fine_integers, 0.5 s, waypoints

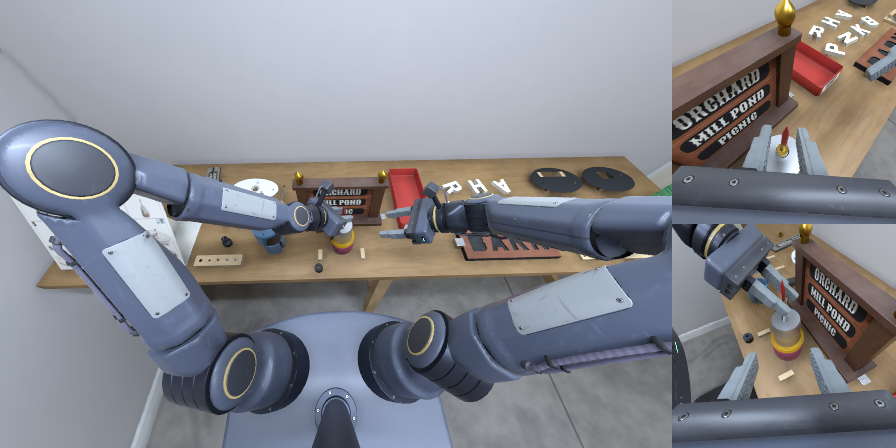R 373 -166 217, 33 71 -62, 91 -42 0, 60. L 437 -52 182, 48 -60 -64, -78 -62 -1, 28. Base. Head -3 56. Camera 43 -5 728, 55 -3 -83, -6 -100 0
37335,-16592,21742,-20788,-13286,-10155,5964,43699,-5204,18237,23006,-11126,10820,2811,0,0,0,-561,9825

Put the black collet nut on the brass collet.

37359,-16593,21715,-20795,-13293,-10152,5964,42760,-3920,19427,23034,-11141,10790,2811,-1,5,-1,-565,9821
